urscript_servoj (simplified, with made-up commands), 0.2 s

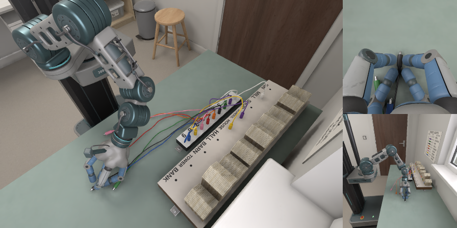R joints 58 -73 56 103 49 28 -137, 499 -289 763, -6 -71 -71, -67 55 -50, 21, tips 0 -22 157, 20 0 156, 0 18 156, -18 0 156. Torso joints 552. Camera 841 -270 1404, -43 41 -80, 74 68 -5
servoj([1.0145, -1.2668, 0.9821, 1.8003, 0.8583, 0.4820, -2.3974])
rq_move(222)
set_thumb([0.000, -0.022, 0.157])
set_index([0.020, 0.000, 0.156])
set_middle([0.000, 0.018, 0.156])
set_ring([-0.018, 0.000, 0.156])
set_torso([0.552])

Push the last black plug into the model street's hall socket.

servoj([1.0142, -1.2658, 0.9840, 1.7990, 0.8561, 0.4816, -2.3980])
rq_move(203)
set_thumb([0.000, -0.025, 0.158])
set_index([0.025, 0.000, 0.157])
set_middle([0.000, 0.026, 0.158])
set_ring([-0.027, 0.000, 0.158])
